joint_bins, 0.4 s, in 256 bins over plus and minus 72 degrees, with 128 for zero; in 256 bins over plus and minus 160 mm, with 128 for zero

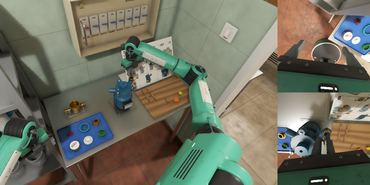R joints 79 60 -66 84 -97 103 -150, 632 -465 225, 0 0 -100, -13 -99 0, 14. L joints 87 36 -81 97 -92 97 -119, 608 155 205, 0 0 -100, 0 -100 0, 110. Torso joints 629. Base. Camera 155 158 996, 34 -54 -77, -78 -62 9

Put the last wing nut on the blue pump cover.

129 116 126 126 126 128 107 0 128 128 128 128 128 128 128 255 128 128 128 128
